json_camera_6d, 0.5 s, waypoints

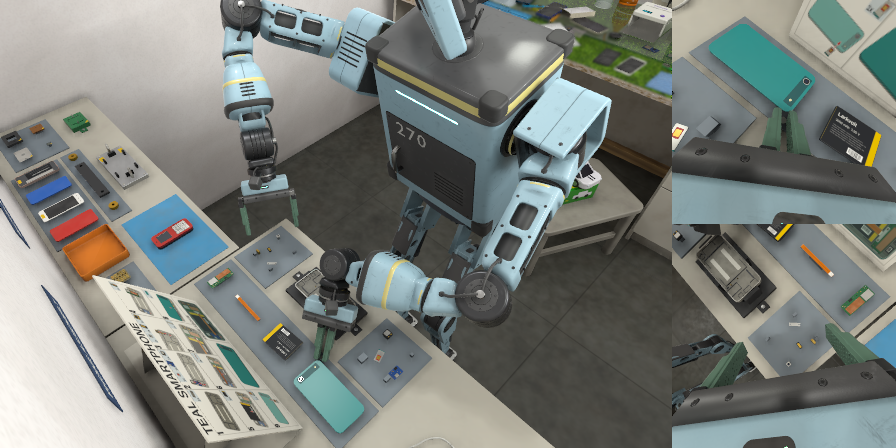R -161 4 1184, 13 94 32, -98 18 -12, 110. L -31 290 1047, -20 97 11, -95 -22 24, 9. Base. Camera 1845, -4 -66 -75
{"right": {"position": [-0.161, 0.004, 1.184], "rotation": [0.171, 0.296, -0.940, -0.977, 0.177, -0.122], "gripper": 0.110}, "left": {"position": [-0.031, 0.290, 1.047], "rotation": [-0.262, 0.055, -0.964, -0.945, -0.217, 0.244], "gripper": 0.009}, "base": [0.000, 0.000, 0.000]}

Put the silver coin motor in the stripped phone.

{"right": {"position": [-0.161, 0.004, 1.183], "rotation": [0.171, 0.296, -0.940, -0.977, 0.177, -0.122], "gripper": 0.110}, "left": {"position": [-0.031, 0.277, 1.030], "rotation": [-0.361, 0.110, -0.926, -0.899, -0.304, 0.315], "gripper": 0.006}, "base": [0.000, 0.000, 0.000]}
